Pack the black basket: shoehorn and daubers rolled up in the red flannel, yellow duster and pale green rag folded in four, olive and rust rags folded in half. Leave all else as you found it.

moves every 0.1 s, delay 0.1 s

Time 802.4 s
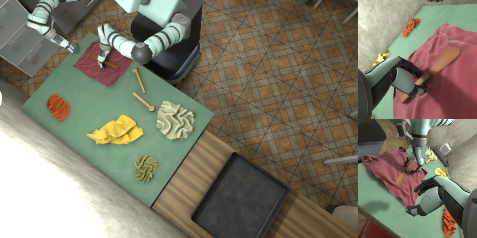C576 R346790417500600500582500443040t512513604i518565605m503566605e328774495 L389809407502600503546497589035t513484605i518437606m504437606e455739383

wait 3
L502495501
L502491501
L501489500
L501488500
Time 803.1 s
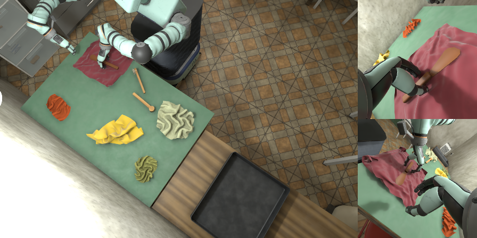C576 R346790417500600500582500443040t512513604i518565605m503566605e328774495 L389807407502600503546497589035t513484605i518437606m504437606e455738383

L501488501
L501489501
L501492500
hold
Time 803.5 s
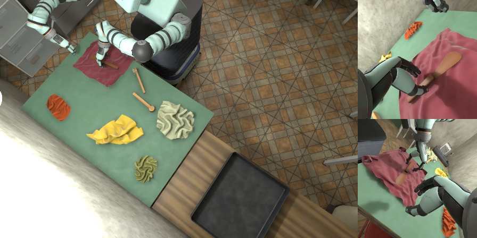C576 R346790417500600500582500443040t512513604i518565605m503566605e328774495 L389803407502600503546497589035t513484605i518437606m504437606e456735383

hold
hold
hold
L508490498501504500500
L516481494503509499500
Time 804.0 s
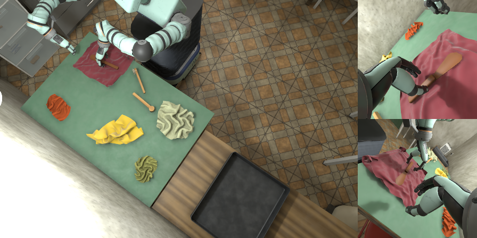C576 R346790417501600500582500443040t512513604i518565605m503566605e328774495 L390801407502600503548496588035t513484605i518437606m504437606e458735382

L524482489503512498500
L531489485502514497500
L537494483502516497500
L540496482503516497500
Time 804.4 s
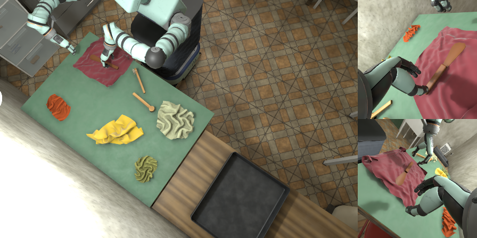C576 R346790417500600500582500443040t512513604i518565605m503566605e328774495 L403796401506600506565491575035t513484605i518437606m504437606e476737372

L541497481503516497500
L541498481502516497500
L540498482502516497500
L537498483502515497500
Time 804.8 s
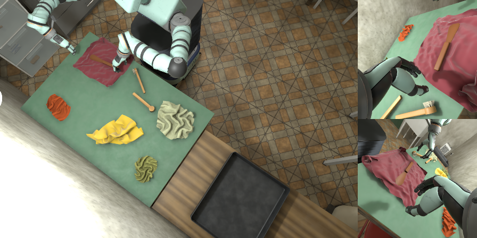C576 R346790417500600500582500443040t512513604i518565605m503566605e328774495 L421796392511599507581487557035t513484605i518437606m504437606e500743365

L533499484502514498500
L529501487502512498500
L523505490501509498500
L518510493500507499500
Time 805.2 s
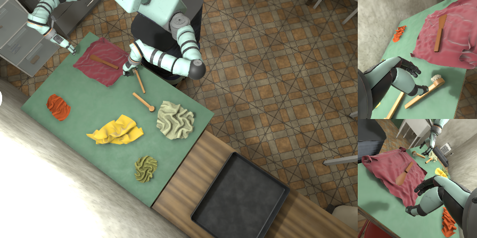C576 R346790417500600500582500443040t512513604i518565605m503566605e328774495 L434797386515599507590483541035t513484605i518437606m504437606e518748367

L513511495500505499500
L510509496500503499500
hold
L502500501
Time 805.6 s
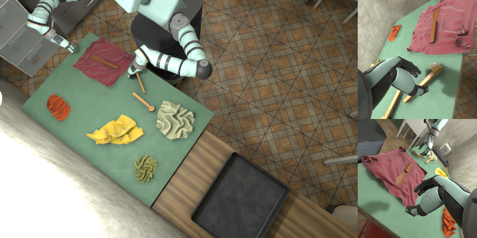C576 R346790417500600500582500443040t512513604i518565605m503566605e328774495 L438801384516599506592483536035t513484605i518437606m504437606e524751368

hold
hold
L500504500
L500509500
L500510501
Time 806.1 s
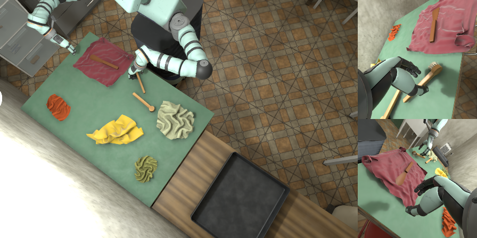C576 R346790417500600500582500443040t512513604i518565605m503566605e328774495 L438803384516598506592483536035t513484605i518437606m504437606e523752367

L500510501
L501509500
L501506500
L501503501
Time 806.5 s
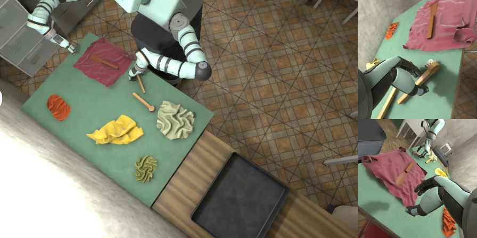C576 R346790417500600500582500443040t512513604i518565605m503566605e328774495 L438808384516598506592483536035t513484605i518437606m504437606e523754366

hold
hold
hold
Lt500494500i500507500m500506500
hold
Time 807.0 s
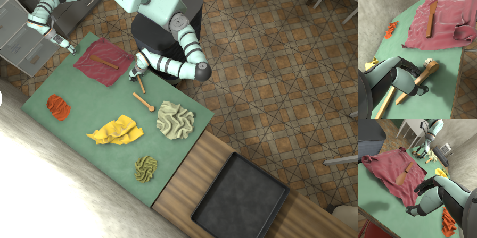C576 R346790417500600500582500443040t512513604i518565605m503566605e328774495 L438809384516598506592483536033t513483605i518438606m504438606e523754366

Lt500494500i500508500m500506500
Lt500495500i500508500m500506500
Lt500495500i500508500m500506500
Lt500496500i500508499m500506499
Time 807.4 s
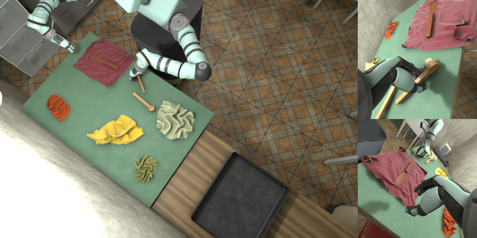C576 R346790417500600500582500443040t512513604i518565605m503566605e328774495 L438809384516598506592483536016t513476605i518448606m504446606e523754366

Lt500495500i500508499m500506499
Lt500495500i500507500m500506500
Lt500500499i500501499m500505500
Lt500497499i500504499m500500499
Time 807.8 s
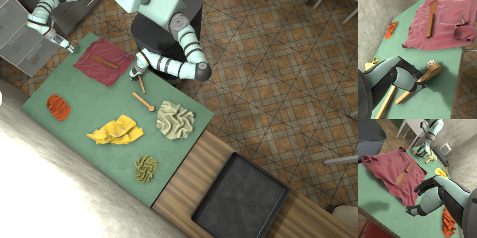C576 R346790417500600500582500443040t512513604i518565605m503566605e328774495 L438808384516598506592483536010t513475605i518453606m504452606e523754366

Lt501488496i499507497m500501498
Lt502480494i499512496m500503498
Lt502476491i499515493m500506497
Lt502478492
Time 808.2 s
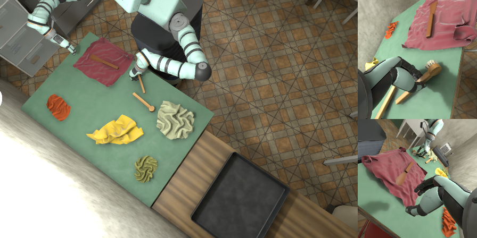C576 R346790417500600500582500443040t512513604i518565605m503566605e328774495 L438808384516598506592483536007t513473604i520454606m503452605e523754366

hold
Lt504478492i493512494
Lm500507497
hold
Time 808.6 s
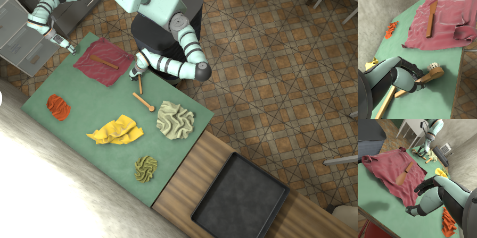C576 R346790417500600500582500443040t512513604i518565605m503566605e328774495 L438809384516598506592483536007t510473605i520456605m503451605e523754366

Lt507478491
hold
hold
hold
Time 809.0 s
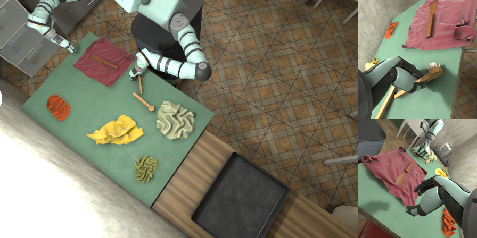C576 R346790417500600500582500443040t512513604i518565605m503566605e328774495 L438808384516598506592483536007t510473604i519456605m503451605e523754366

Lt508478492
hold
hold
L500488501
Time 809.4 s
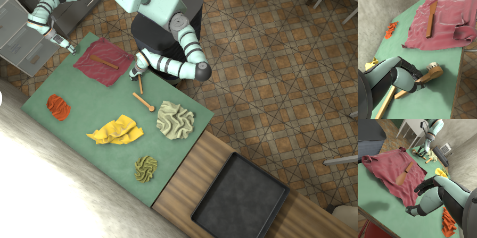C576 R346790417500600500582500443040t512513604i518565605m503566605e328774495 L438808384516598506592483536007t511473604i519455605m503452605e523754366

L498477501
L491473505500497500500
L484476509500493500500i498516493
L477484514500489500500
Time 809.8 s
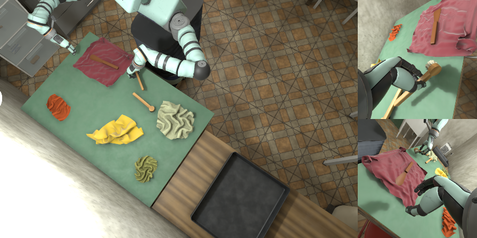C576 R346790417500600500582500443040t512513604i518565605m503566605e328774495 L434799386516598507590483541007t513472605i517453606m503453604e518749366

L471492517500485500500
L469496518500484501500t502479492i503516494m501503499
L468496519499484501500
L469496520499484501500t499480492i502518492
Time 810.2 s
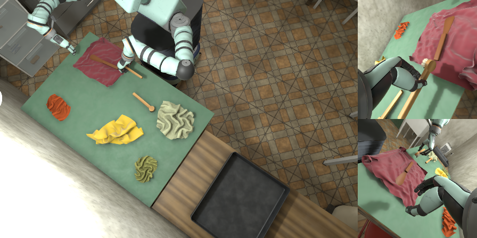C576 R346790417500600500582500443040t512513604i518565605m503566605e328774495 L420797394514598510578483560006t517471604i518452606m504454604e497743365

L469496520500483501500
L469496519500483501500
L468496519500484501500
L468498519500487501500t499481492m500505497
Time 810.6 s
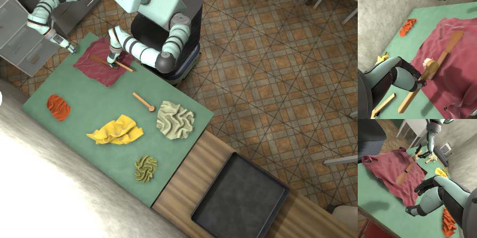C576 R346790417500600500582500443040t512513604i518565605m503566605e328774495 L405796402511599513560483578006t515471604i516452606m504453605e476736373

L469500519500490501500
L469500519500491501500
L470501518501492502500
L473502516501493502500
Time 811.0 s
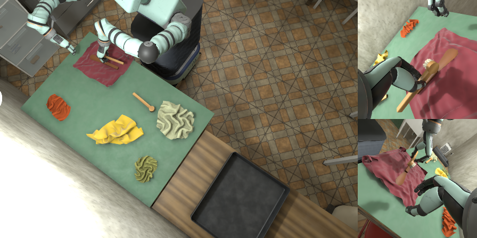C576 R346790417500600500582500443040t512513604i518565605m503566605e328774495 L391797410508598515548483586006t514472604i515453606m503454604e459733383

L477503513500494502500
L484507510501496502500
L490511507501498502500t499480492m500504498
L496511503501499502500
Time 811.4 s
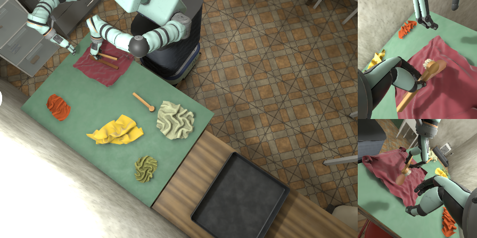C576 R346790417500600500582500443040t512513604i518565605m503566605e328774495 L382800415506598516542483589006t514472604i515453606m503454604e451735388

L500509501
L502505501
L502501500500500501500
hold
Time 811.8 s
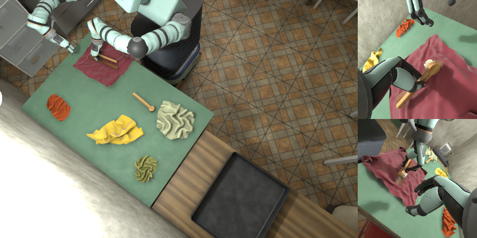C576 R346790417500600500582500443040t512513604i518565605m503566605e328774495 L382803415504598517542483589006t513472604i515453606m503453604e450737388

hold
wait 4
Lt499480493m501505498
hold
hold
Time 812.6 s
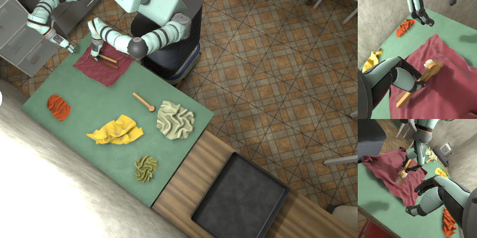C576 R346790417500600500582500443040t512513604i518565605m503566605e328774495 L382803415504598517542483589007t511472604i516454606m503452605e450737388

L500500500500501500500
L499503500500502500500t502479492i501515494
L499504500
L499504501500501500500
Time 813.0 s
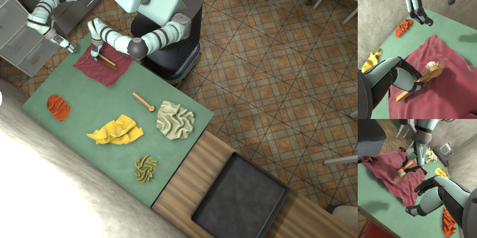C576 R346790417500600500582500443040t512513604i518565605m503566605e328774495 L381805415504598517543483588007t510473605i516455605m504452605e450738387

L500504501
L501503501t504479492
hold
L501500500
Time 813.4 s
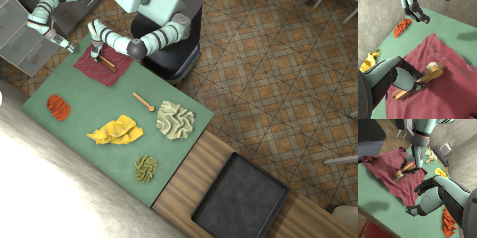C576 R346790417500600500582500443040t512513604i518565605m503566605e328774495 L381807415505598517544483588007t510473605i517455606m504452605e449739387

L501499500
hold
hold
L500499501
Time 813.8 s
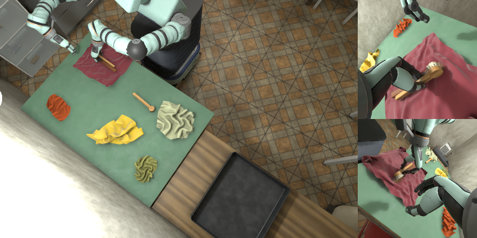C576 R346790417500600500582500443040t512513604i518565605m503566605e328774495 L381807415505598517544483588007t510473605i517455606m504452605e449740387

L499499501t505478492
L499500501
L499500502
hold
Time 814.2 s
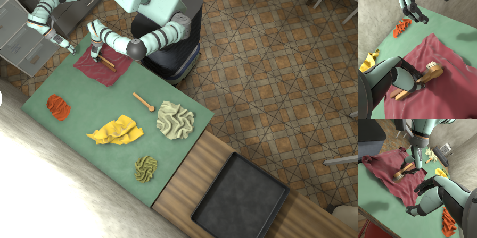C576 R346790417500600500582500443040t512513604i518565605m503566605e328774495 L380807416505598517544483588007t511473605i517455606m504452605e448740388

hold
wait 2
Lt502489497i500507497m500503499
Lt499500500i500501500m500501500
Lt500501500i500499500m500499500
